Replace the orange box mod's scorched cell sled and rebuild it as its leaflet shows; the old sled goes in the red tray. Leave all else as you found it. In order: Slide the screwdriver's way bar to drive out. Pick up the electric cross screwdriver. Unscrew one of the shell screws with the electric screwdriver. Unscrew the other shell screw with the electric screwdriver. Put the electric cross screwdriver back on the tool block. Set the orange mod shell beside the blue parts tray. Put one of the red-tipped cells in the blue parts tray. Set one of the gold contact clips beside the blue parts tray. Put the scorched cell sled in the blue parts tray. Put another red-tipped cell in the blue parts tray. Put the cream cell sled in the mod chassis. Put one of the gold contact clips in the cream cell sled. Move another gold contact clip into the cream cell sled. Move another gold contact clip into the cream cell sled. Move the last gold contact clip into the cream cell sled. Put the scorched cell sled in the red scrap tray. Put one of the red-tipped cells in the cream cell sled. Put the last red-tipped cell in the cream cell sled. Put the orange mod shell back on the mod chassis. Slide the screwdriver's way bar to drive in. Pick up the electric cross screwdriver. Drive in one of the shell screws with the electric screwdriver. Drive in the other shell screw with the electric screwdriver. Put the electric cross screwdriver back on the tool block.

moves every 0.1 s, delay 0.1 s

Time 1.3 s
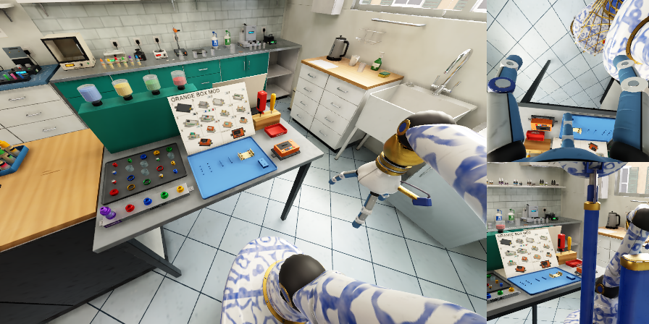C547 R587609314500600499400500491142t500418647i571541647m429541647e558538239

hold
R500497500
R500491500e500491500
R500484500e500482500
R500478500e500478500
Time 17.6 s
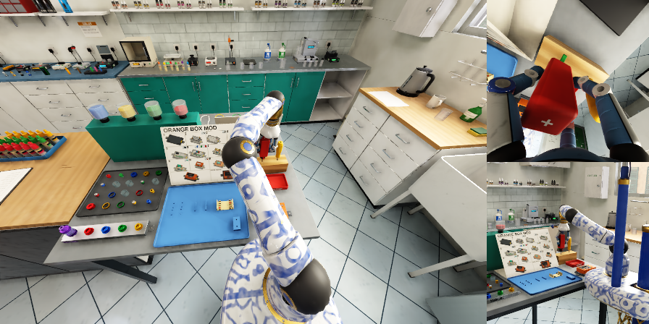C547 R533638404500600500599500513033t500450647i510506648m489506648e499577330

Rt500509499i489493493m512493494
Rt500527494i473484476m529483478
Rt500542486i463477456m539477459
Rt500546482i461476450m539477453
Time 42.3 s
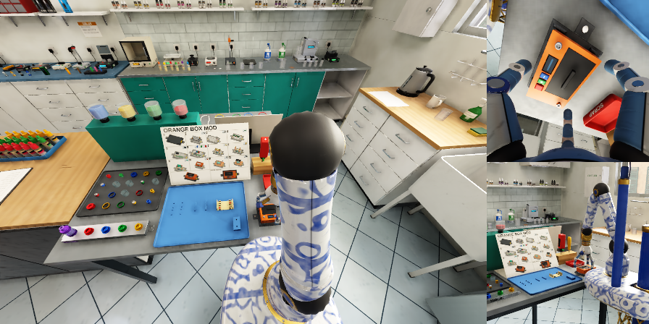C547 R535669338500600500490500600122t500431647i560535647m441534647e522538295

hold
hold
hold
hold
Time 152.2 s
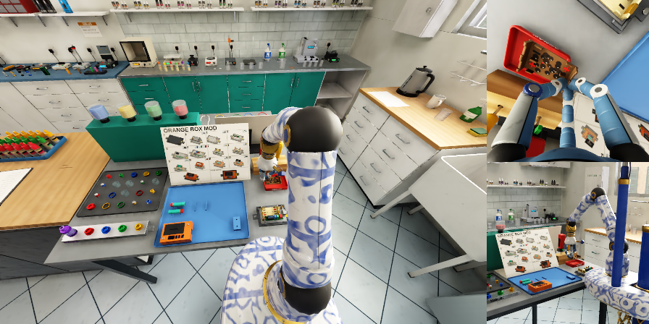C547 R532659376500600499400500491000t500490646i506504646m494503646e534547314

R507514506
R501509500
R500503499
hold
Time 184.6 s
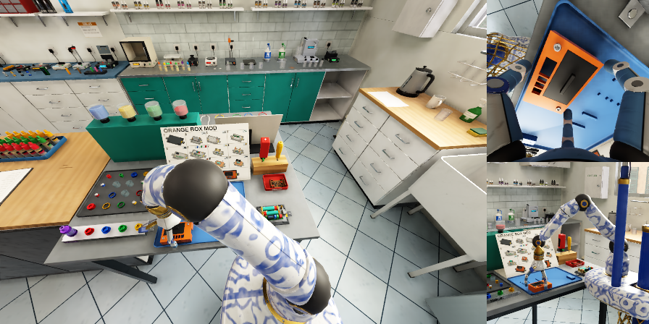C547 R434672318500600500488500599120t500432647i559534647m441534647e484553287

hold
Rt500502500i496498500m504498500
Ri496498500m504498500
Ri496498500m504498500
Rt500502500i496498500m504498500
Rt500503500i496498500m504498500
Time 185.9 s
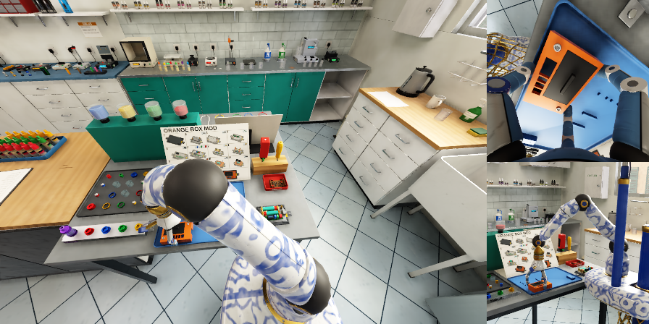C547 R434672318500600500488500599097t500438646i546527647m453527647e484553287

Rt500506500i497498500m504498500
Rt500512500i491495499m512494499
Rt500517500i485491498m518490498
Rt500517499i483489497m517489498
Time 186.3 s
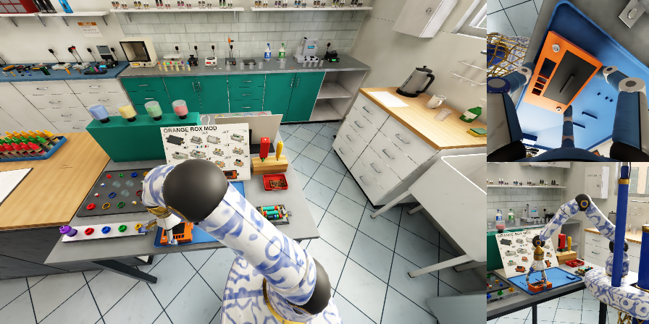C547 R434672318500600500488500599093t500440646i543526647m455527647e484553287

Rt500521499i484486497m513488498
Ri489486497m509488498
Ri492485497m507487498
Ri493485497m506487498
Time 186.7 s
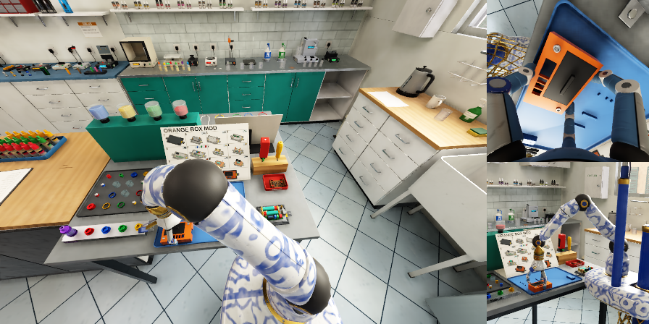C547 R434672318500600500488500599081t500441646i534525646m464525646e484553286

R500499500
R500493500i494484497m505486498
R500486500
R501479500i495483498
R504474501m504487499
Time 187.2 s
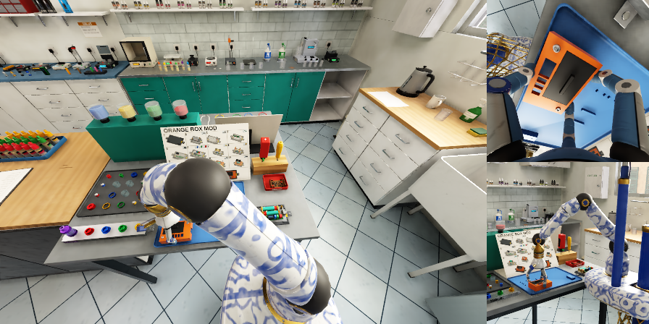C547 R434667318500600500488500599081t500441646i535524646m463525646e487551285

R519475504
R537480508i496483498m503487499
R551488510
R557496512i496483497m502486498
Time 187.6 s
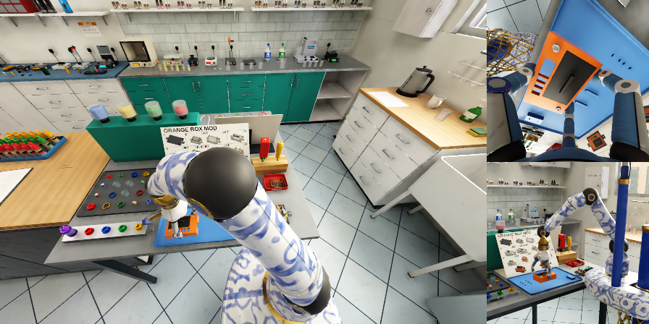C547 R445659320499600500488500599081t500440646i535524646m464525646e495545284

R559500512
R560500512
R561500512500501499500i496484497m501485498
R560500513
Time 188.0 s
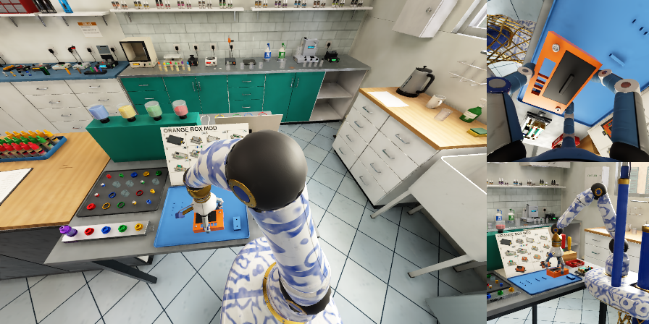C547 R474658326499600500488500599081t500440646i535524646m463524646e512537284

R560500513
R561499513
R561499512
R560500512
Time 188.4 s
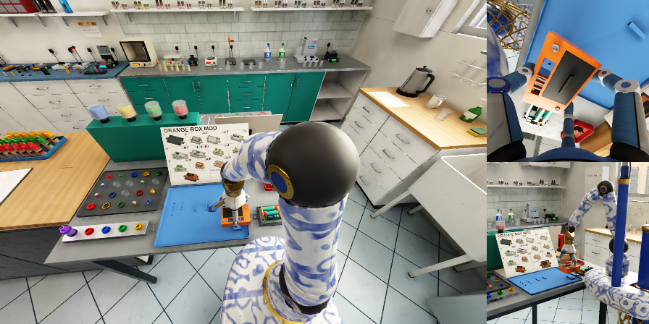C547 R500658331499600500489500599081t500440646i535523646m463523646e523534283

R560500513
R560500513
R556500512500501498500
R549501510
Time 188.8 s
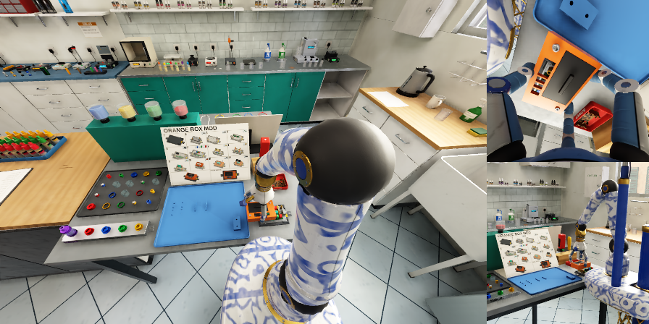C547 R525659336499600500489500599081t500440646i535523646m463523646e530534284

R534504507
R520507505
R508505503
R502501501
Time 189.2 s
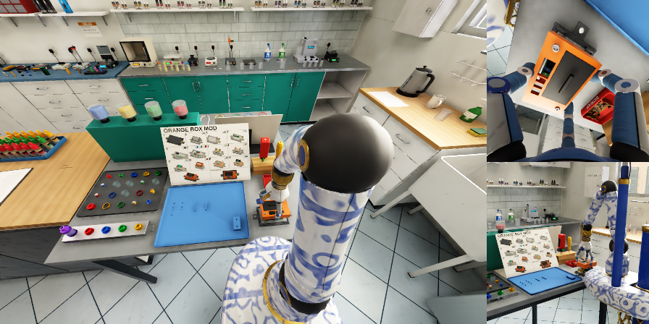C547 R535661338499600500490500599081t500440646i535523646m463523646e531534287

hold
hold
hold
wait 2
R500501500
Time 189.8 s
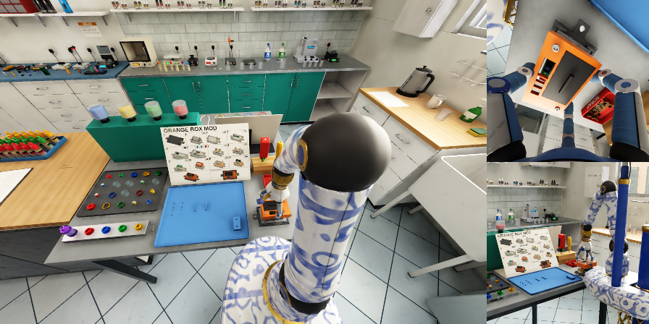C547 R535661338500600500490500599081t500440646i535523646m463523646e531534287

R499503500501500501500
R499504500502500501500
R499504500
R499505500501500500500e495502503
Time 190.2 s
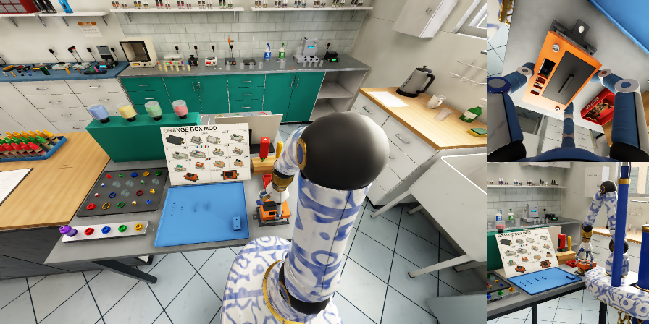C547 R535662338499600502490498599081t500440646i535523646m463523646e531535288

R499505500
R500505500
R501505500
R500505500
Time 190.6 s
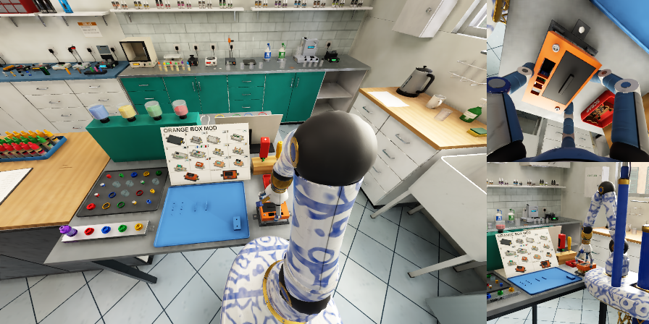C547 R535665338499600502489498599081t500440646i535523646m463523646e529536290

R500505500
R500505500
R500505500
R500505500t501522499m501487499
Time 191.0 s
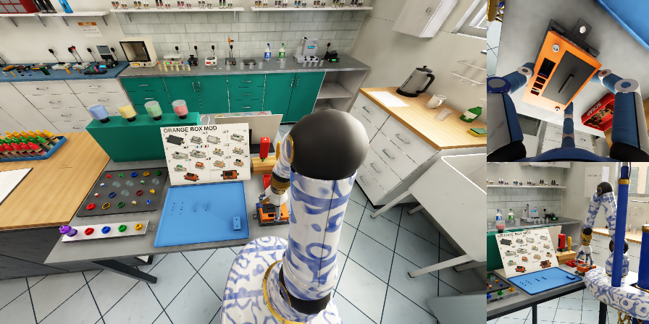C547 R535667338499600502489498599081t500439646i535523646m463523646e529536293

R500505500
R500505500
R500505500
R500504499
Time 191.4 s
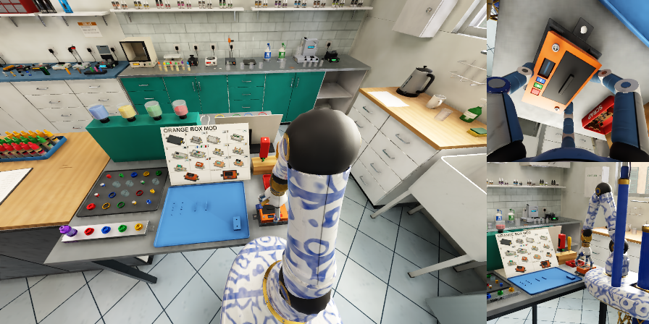C547 R535669338499600502490498599082t500439646i535523646m463523647e528537295

hold
R501501500
hold
hold
R500501500501500501500t500513500i497491499m501493499
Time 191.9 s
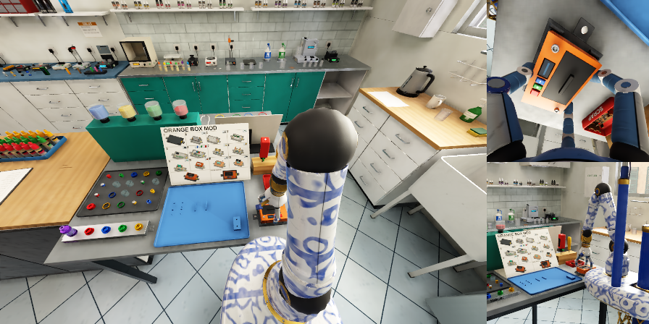C547 R535670338499600502490498599082t500439646i534523646m462523647e528538296

R500500500t500502500i500498500m500499500
Rt500499500i501500500m499500500
R500499499t500499500i502501500m498501500
Rt500499500i502501500m497501500
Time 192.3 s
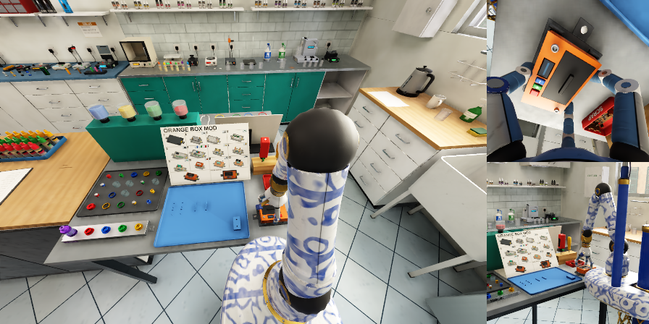C547 R535670338499600502490498599084t500437646i535524646m462524647e528538296

R500497500t500498500i503501500m497501500
R501489500t500494500i511504500m489505500
R501482500t500491500i521508500m483508500
R500481499m484508500
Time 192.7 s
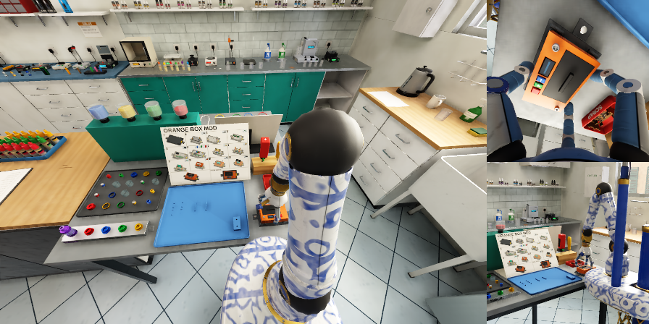C547 R535667338498600503490497599097t500433646i541527646m456527647e530536291

R500484500t500498501i512505500
R500491501t500503501m496502500
Rt500505501m499500500
Rt500505500
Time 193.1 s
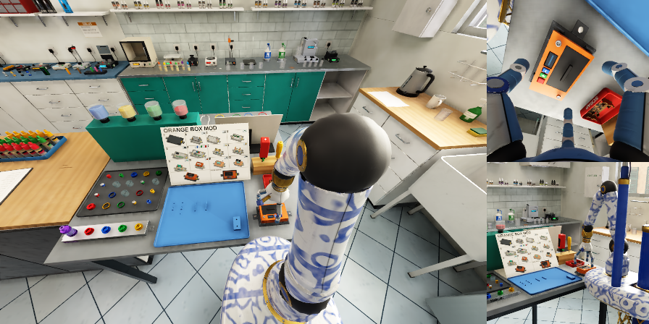C547 R535661338498600503490497599119t500429647i557533647m443533647e531534287

hold
R500499501t500504500i498498500m502499500
R501495506502496499500t500508500i493495500m506496500
R503490512504491497500t500511500i490494500m510494500
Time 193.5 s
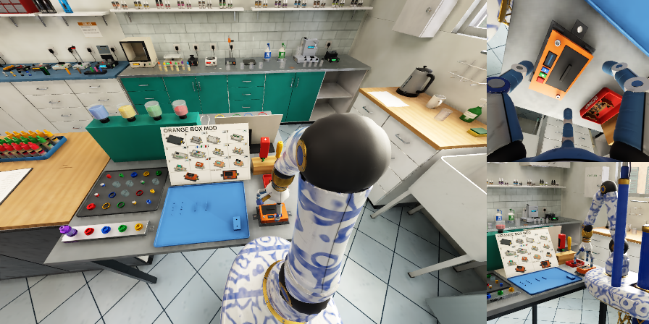C547 R535661339499600504487496599111t500437647i555532647m445532647e531534286

R504483520507484495500t500509500i496497500
R505478528509478494500i496497500m504498500
R506477534511475493500t500494500i497498500m501499500
R506481536512473493500t500499500i490495500m507496500
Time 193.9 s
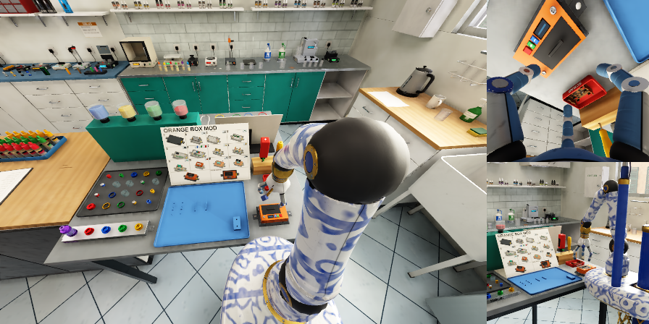C547 R537652351504598517457486589095t500444647i548527647m452528647e533533283

R505491535513472493500i499500500m501499500
R503501534513472492500i498499500m502499500
R501511530511475493500t500503500i503502500m498501500
R500516524510479494500
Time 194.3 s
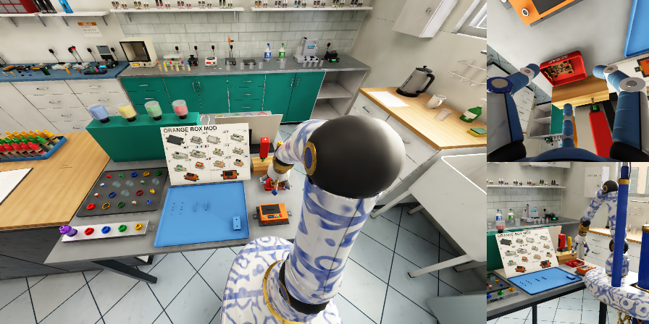C547 R539652367503593536424480561091t500444647i545526647m455526647e533534288

R500515517508485496500
R500511510505491498500
R500506504
R500502501501499500500
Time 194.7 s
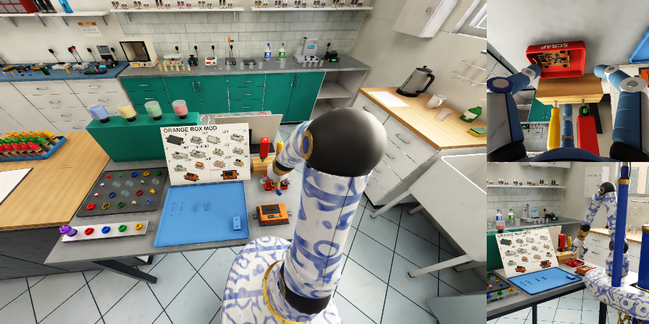C547 R539656372501590543414479547092t500445647i546527647m454527647e535536294

hold
hold
hold
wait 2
R489501503
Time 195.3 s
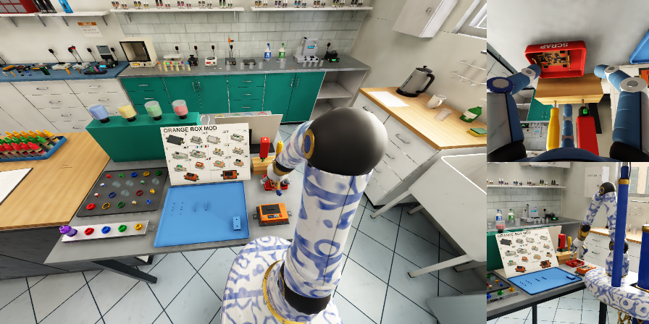C547 R539656372501590543414478546092t500445647i546527647m454527647e535536294

R479501507
R475501510500499500500
R478501512
R487501513
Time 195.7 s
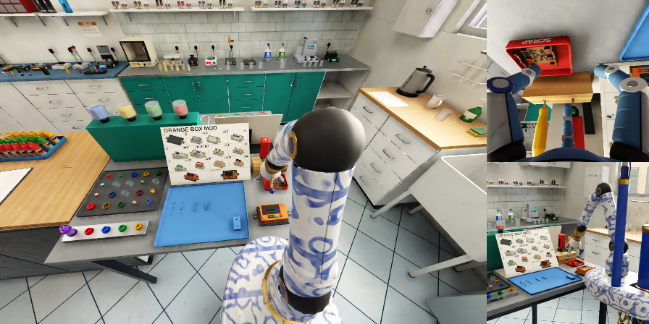C547 R530657375501590543414479546092t500446647i546527647m454527647e530537296

R495500513
R499500511
R500500509
R500499508
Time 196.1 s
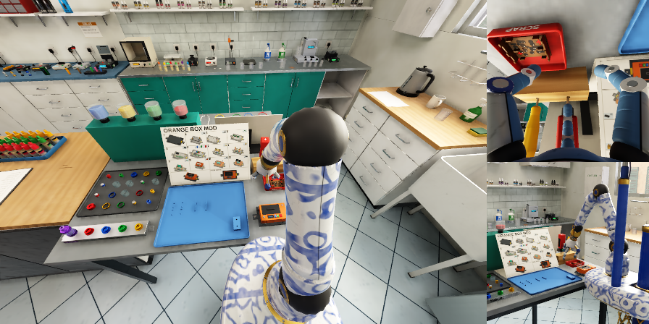C547 R528657381501590543414479546091t500446647i546527647m454526647e527539300

R501500507
R501500505m497502500
R500500501
R500498491
